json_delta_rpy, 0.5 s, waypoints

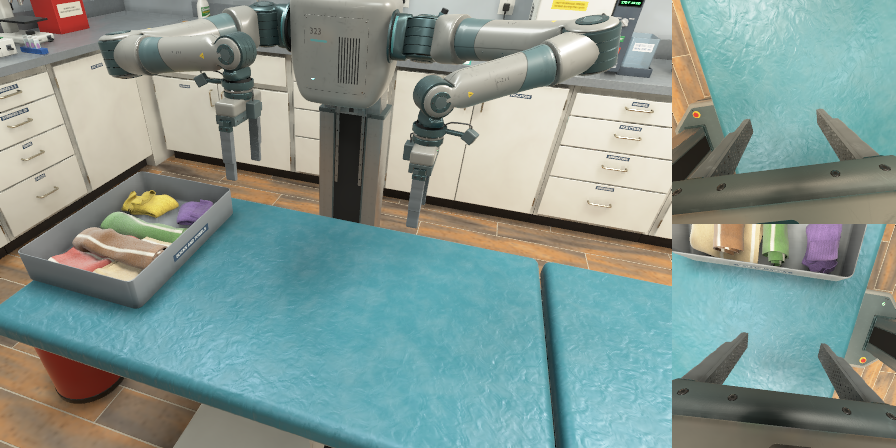R 517 -93 247, 4 0 -100, -100 -1 -4, 110. L 489 326 197, 3 0 -100, 100 0 3, 100. Base. Camera 1352 409 724, -79 -25 -56, -32 95 3

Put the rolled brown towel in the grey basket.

{"done": true}
